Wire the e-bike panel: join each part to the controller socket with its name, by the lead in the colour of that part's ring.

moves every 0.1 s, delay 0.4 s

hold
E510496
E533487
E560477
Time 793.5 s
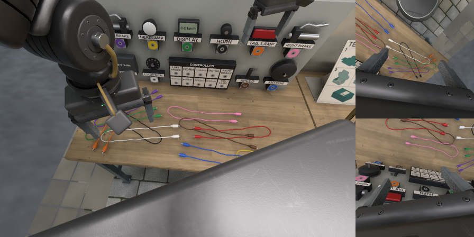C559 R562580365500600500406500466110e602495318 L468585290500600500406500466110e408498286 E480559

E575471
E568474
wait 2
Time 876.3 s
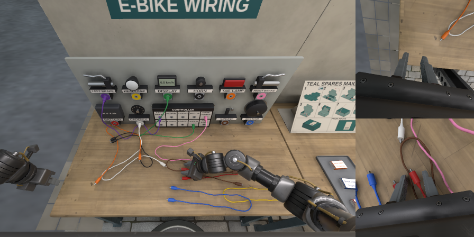C551 R505701323445581520534500594031e594637272 L375668297501599510599500490028e340568250 E500552

hold
R499493499500501500500
R498484498499504500500
R492473495497511500500
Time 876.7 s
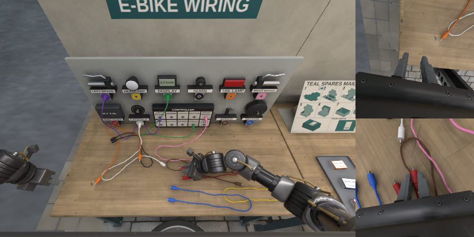C551 R505701323445581520534500594013e594637272 L375668297501599510599500490028e340568250 E500552

R484466494495519500500
R476467499492528501500
R473473510491534503500e461513497
R474482527492537504500
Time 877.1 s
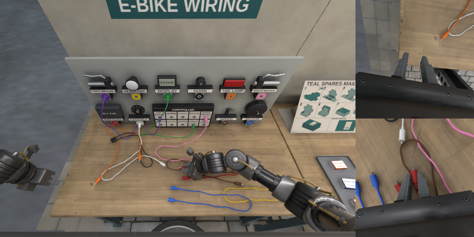C551 R505699323445581521536500593013e595637272 L375668297501599510599500490028e340568249 E500552

R478490541494536505500
R485496551497533505500
R491500557499530505500
R496504561502527504500
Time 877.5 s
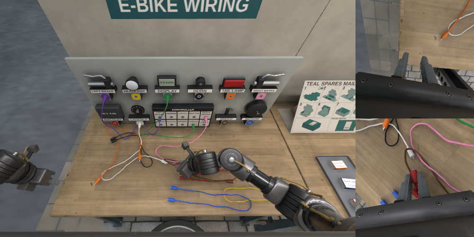C551 R496686323453583531566510574013e586640271 L375668297501599510599500490028e340568250 E500552

R498508561503524503500
R500511561503520501500
R501513557503517501500e470484526
R502514548502513501500e471485520
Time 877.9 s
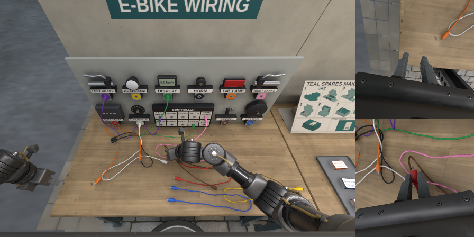C551 R489684341465582545591519536013e572641275 L375668297501599510599500490028e340568250 E500552

R503514537502509500500
R503509526
R502506516501502500500
R502503507
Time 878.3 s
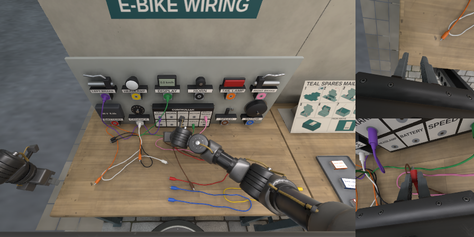C551 R489688365478580555597521509013e561634287 L375668297501599510599500490028e340568249 E500552

hold
hold
hold
R500500503
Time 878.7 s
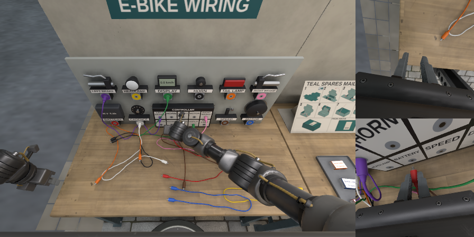C551 R489692376482580558598521501013e553630292 L375668297501599510599500490028e340568249 E500552

R501500506
R500500509
R500500509
R500500509
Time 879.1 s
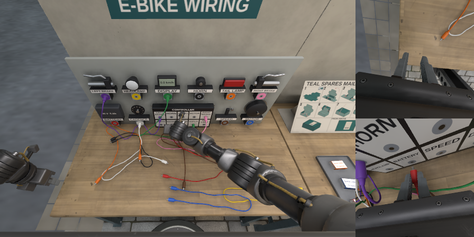C551 R489693377482579558598522500013e553630292 L375668297501599510599500490028e340568250 E500552

R501499509
R501499512501500500500
R501499515
R501499515
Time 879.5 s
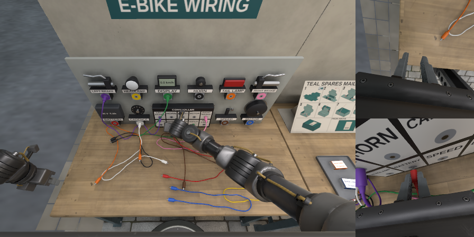C551 R489693380482579558598522500013e551628294 L375668297501599510599500490028e340568249 E500552

R501499511
R501498504
R501498498
R501498497
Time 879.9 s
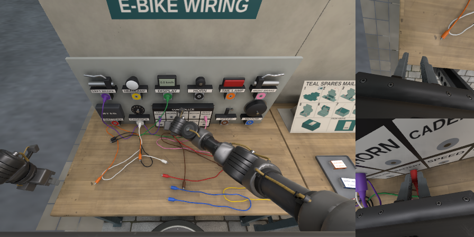C551 R489693383482580557598521501013e549626297 L375668297501599511599500490028e340568251 E500552

hold
hold
hold
hold
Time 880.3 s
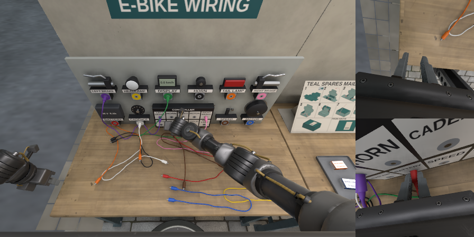C551 R489693381482579558598521501013e550626295 L375668297501599510599500490028e340568249 E500552

R500499499500500500515
hold
R500500500
R500500499
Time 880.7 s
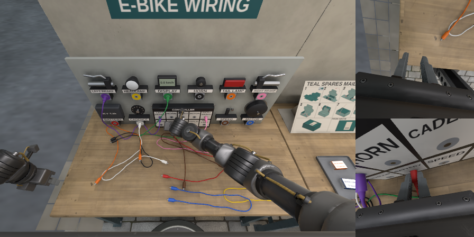C551 R489693382482579558598522501013e550627295 L375668297501599510599500490028e340568249 E500552

R501497498
R503493494
R504489488
R503486481
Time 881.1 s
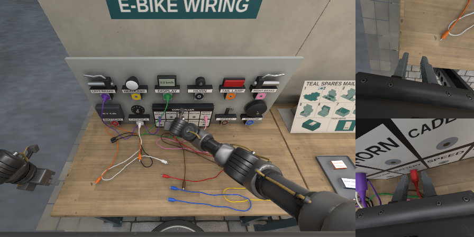C551 R489693382482579558598522501028e550626296 L375668297501599511599500490028e340568250 E500552

R500483475500498500500
R497481469500495500500e518514483
R496483465499492499500e518515481
R498485461499490499500e518515480
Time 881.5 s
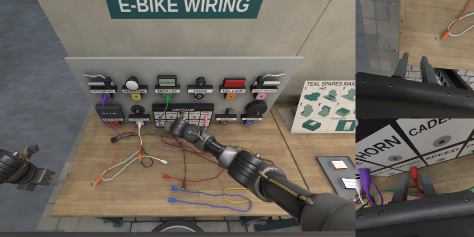C551 R490690378482579558598522501028e553628294 L375668297501599510599500490028e340568249 E500552

R499488459499488499500
R500490457498486499500
R501493455498484498500
R502494457498483498500
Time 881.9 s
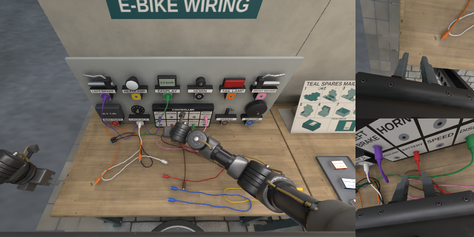C551 R489683366478580556597521508028e561634288 L375668297501599510599500490028e340568249 E500552

R503497461499484498500
R503498469499486498500e502510478
R502500479499490499500
R501500487499494499500
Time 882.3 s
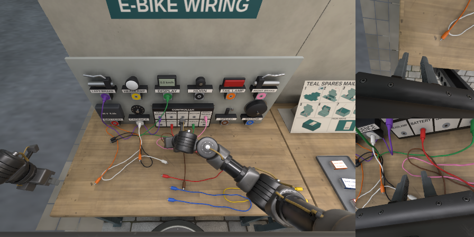C551 R489679348469581550594519527028e568639279 L375668297501599510599500490028e340568250 E500552

hold
R500500498500499500500
hold
hold
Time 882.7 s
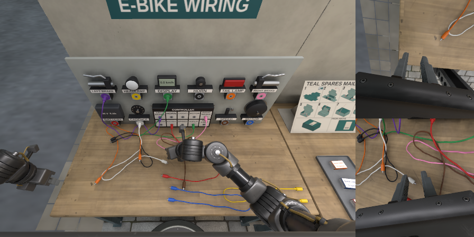C551 R490678337463582543589518542028e570643270 L375668297501599510599500490028e340568250 E500552

R500500500
R504501499 L502500500499498500500
R510502498501501500500 L504501500499494500500
R524504495502502500500 L511502501498488501500
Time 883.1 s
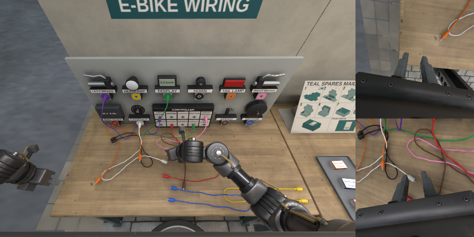C551 R490678336463582543588517544028e570643269 L375668297501599510599500490028e340568249 E500552

R539506491504504501500e543500481 L519503500497481501500
R552507487505505501500e556497473 L528504502495475501500
R560506485506505501500e563492469 L534505502494471500500e515520538
R564503485506505500500e563487467 L540506504493469500500
R565501486506505500500e559483465 L543506505493468499500
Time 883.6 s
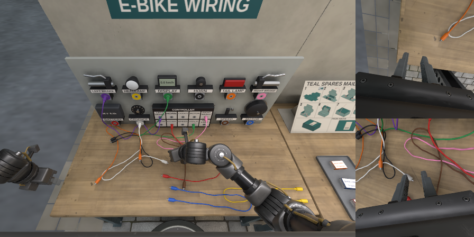C551 R495679335463582544589517543028e575643268 L377669297500600509600500498028e341569252 E500552

R564499485504505499500 L546506506493467498500e525513547
R565498484503505498500 L548506507494466498500e527504549
R565496484501505497500 L550505509495465499500e529502548
R565494483499505497500 L553505510496464498500
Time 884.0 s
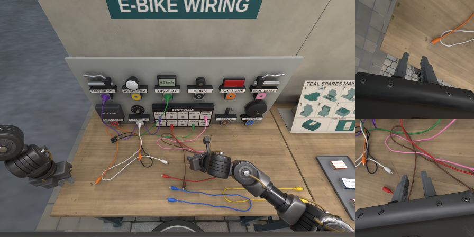C551 R517681329466578553592515538028e598641256 L390671298498600501593501536028e346577266 E500552

R564493483497505496500 L554505510498464499500e532511537
R564492482495505495500 L554505511499464499500e535509536
R562491482492504495500 L552504512499465500500e538509535
R564490481489504495500 L552504512500464501500e544509535
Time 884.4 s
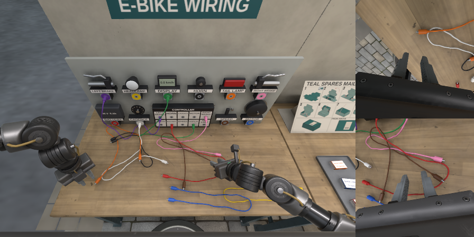C551 R544680323472576558594511532028e620631243 L409673301502600493568504574028e357581284 E500552

R563489480487504494500 L552505512500465503500e550505538
R563489479485504494500 L550505512500466505500e556499539
R563489478482505494500 L549504511499466506500e562494538
R563489477480505494500 L549504510498466508500e569492535
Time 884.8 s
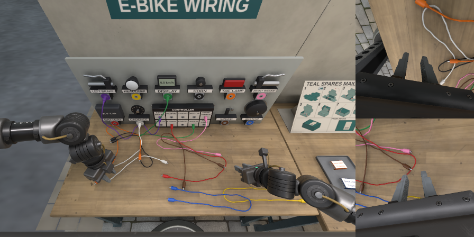C551 R569677316480581555597507525028e638613240 L431675305507599493525505597028e370585299 E500552

R560490476480505494500 L550505509497465509500e575492530
R554492478481505495500 L550506508495463511500e577492523
R542495482485504496500 L550506507493463512500e575495515
R528497488490503497500 L550507505491463512500e571502506
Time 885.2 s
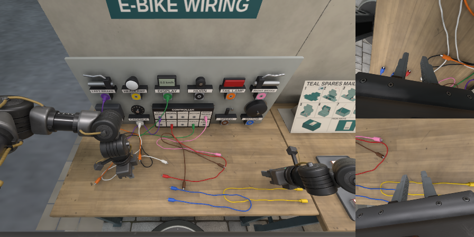C551 R594672307489592538598504518028e651590243 L451677310504600495477506597028e392585314 E500552

R515499493494501498500 L548507503489464510500e563504500
L545507500488465509500e556507495
R500499499499500500500 L542508498487466507500e548513491
L540510496486467506500
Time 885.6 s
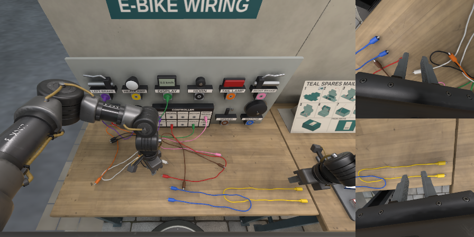C551 R616668299497599515599501511028e654577245 L471680313493599487432505573028e423583324 E500552

L535513496487469504500
L530515494489472502500
L521515495492479501500
R499500500 L512513496496488500500
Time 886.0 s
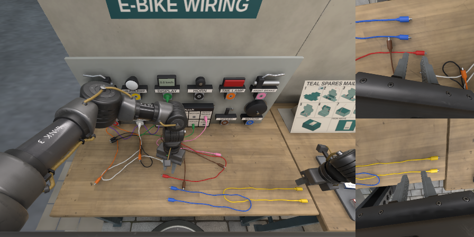C551 R620668297499600510599500510028e655576245 L490683314491594466405502531028e447586322 E500552

L505509497499495500500
hold
L500502500
hold
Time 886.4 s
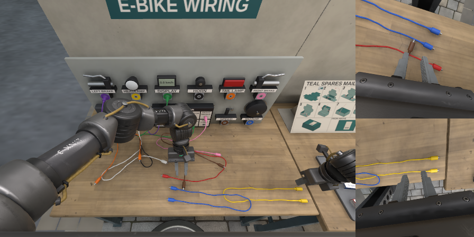C551 R620668297499600510599500510028e654576245 L503688312504587450400500493028e459594316 E500552

hold
L502500493500503499500
L503502485500505500500
L502505482500504500500
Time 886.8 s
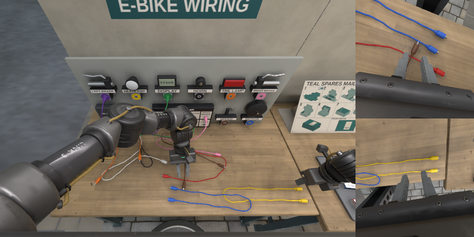C551 R620668297499600510599500510028e655576245 L504691311506586449401500488028e460596315 E500552

L500508485
L499512492
L499516496
L499517499
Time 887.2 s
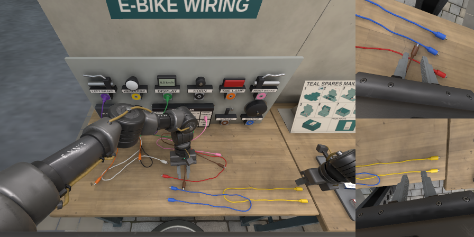C551 R620668297499600510599500510028e655576245 L505691308504586449400500492028e460597314 E500552

L500515500
L500511500
L500509500
hold
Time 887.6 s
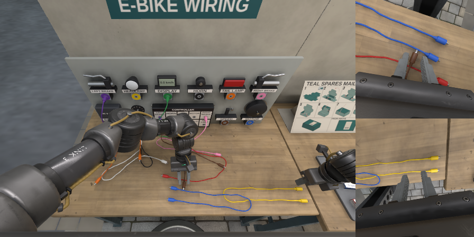C551 R620668297499600510599500510028e655576245 L505696304504586449400500493028e461601313 E500552

hold
hold
L500500500500500500472
hold
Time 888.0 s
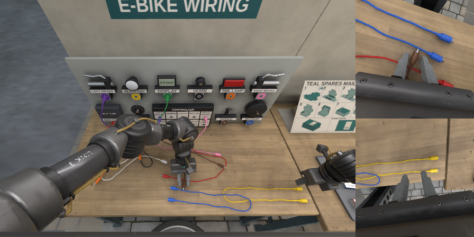C551 R620668297499600510599500510028e654576245 L505701304504586449400500493028e464603310 E500552

hold
hold
hold
hold
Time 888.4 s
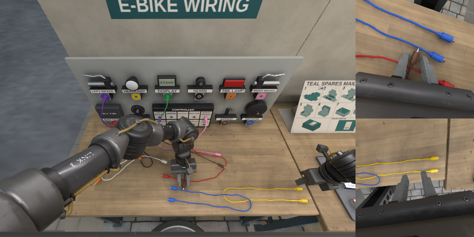C551 R620668297499600510599500510028e655576245 L505701304504586449400500493024e465603309 E500552

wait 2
L499497500
L498492501501502500500
L495483502503510500500
L492476502507519500500
L490473504511528499500e493471518
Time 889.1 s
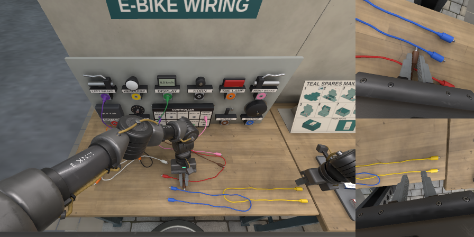C551 R620668297499600510599500510028e655576245 L505701304504586449400500493014e465603309 E500552

L489475506514534498500
L491478507516538496500
L494482508516539493500
L498485510515541491500
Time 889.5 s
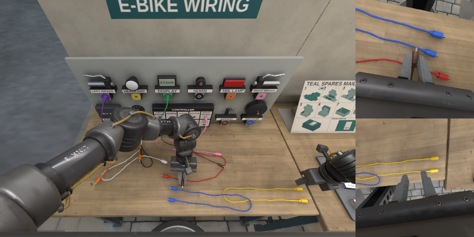C551 R620668297499600510599500510028e655576245 L503696305497588453400500506014e462599313 E500552

L500487512513542491500e497475509
L503490513510543491500e494479508
L505492514508543491500e490489506
L507495515506543493500
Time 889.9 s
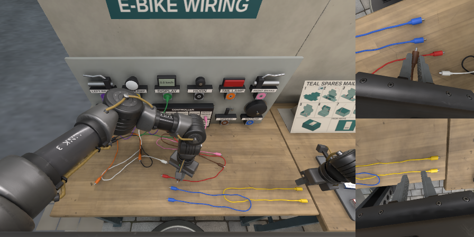C551 R620668297499600510599500510028e654576245 L500687307485597478416499554014e459587319 E500552

L507496518505543495500
L507498521505543498500e497495502
R500500500 L507499523505542501500e499498501
L506501526506542504500e502503499
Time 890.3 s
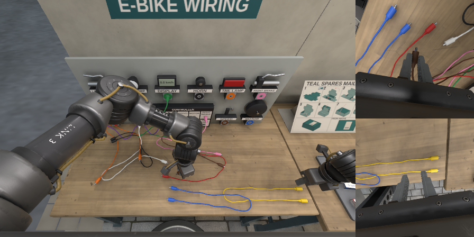C551 R620668297499600510599500510028e654576245 L501682313494600502467496594014e456580322 E500552

L506502530508541505500e502506498
L505504535510540506500e503508497
L503505539513538507500e501507498
L502506543515536506500e496509499
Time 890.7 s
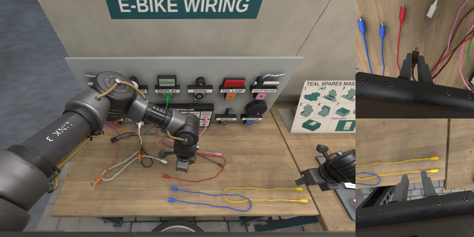C551 R620668297499600510599500510028e655576245 L504681322499599511526490596014e455577323 E500552

L502507546517535505500e489511500
L500508549517532503500e482511501
L498509549517528501500e477512501
L498510549516525499500e474514500
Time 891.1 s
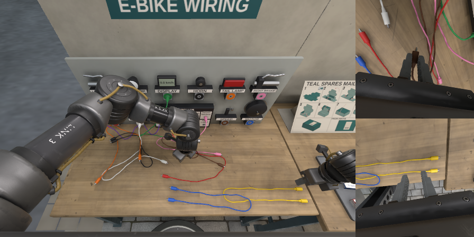C551 R620668297499600510599500510028e655576245 L506683336500597526573482566014e456579322 E500552

L497511549514523498500e473519498
L496512546511517498500e479522495
L497512541508511498500e490521493
L499510529e497517492
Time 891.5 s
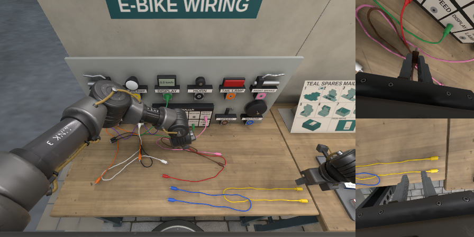C551 R620668297499600510599500510028e655576245 L506687356512589545594475525014e450584323 E500552

L499507517502502499500
L499503507
hold
hold
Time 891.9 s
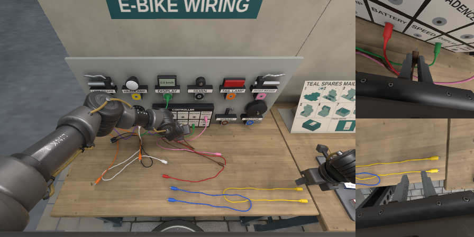C551 R620668297499600510599500510028e655576245 L505691374523582553596472501014e444592321 E500552

L500500503
L500500507
L500500509
L500500508
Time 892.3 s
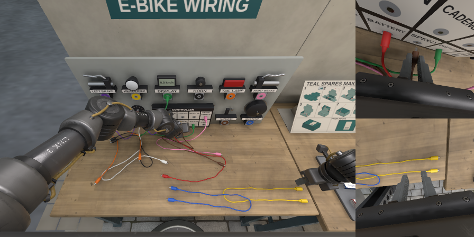C551 R620668297499600510599500510028e655576245 L505693377524581553596471500014e444595319 E500552

L500499508
L500499509
L500500512
L500500515
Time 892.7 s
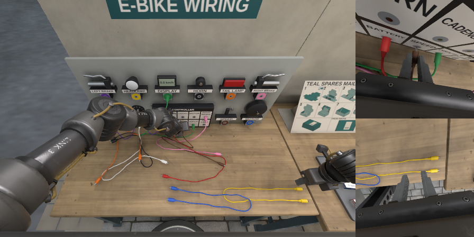C551 R620668297499600510599500510028e655576245 L505693379524581553596471500014e445595319 E500552

L500499513
L500499510
L500499505
L500499500
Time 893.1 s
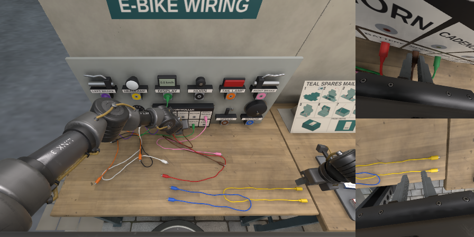C551 R620668297499599510599500510028e655576246 L505693382524582552596471500014e447596319 E500552

L501499499
L501499499
hold
hold
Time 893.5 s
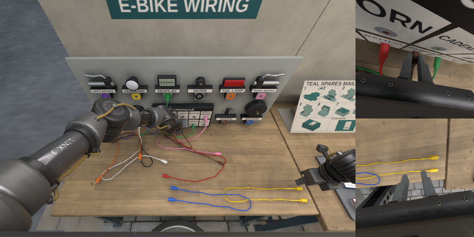C551 R620668297499599510599500510028e655576246 L505693382524582552596472500014e448596319 E500552

hold
L500499499500500500514
hold
hold
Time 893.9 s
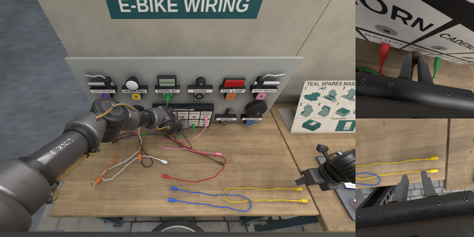C551 R620668297499600510599500510028e655576245 L505693382524581553596471500014e447596319 E500552

hold
hold
hold
L499499499
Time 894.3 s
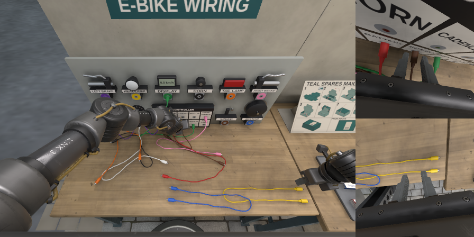C551 R620668297499600510599500510028e655576245 L505693381524581553596471501028e447596319 E500552

L499496497
L498492493
L496487487
L498484479
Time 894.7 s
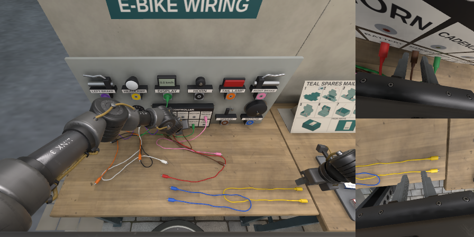C551 R620668297499600510599500510028e655576245 L505693381524581553596471500028e447596319 E500552

L503482472498500500500
L507483467496496500500
L506486463494491501500
L504490463492486502500
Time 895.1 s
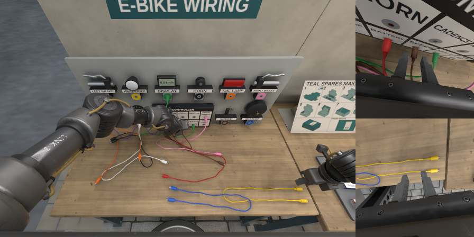C551 R620668297499600510599500510028e654576245 L504690379524581553596471500028e443593320 E500552

L502491464491484502500e512500499
L501493465490483501500
L501494464489482500500
L500495465488480500500
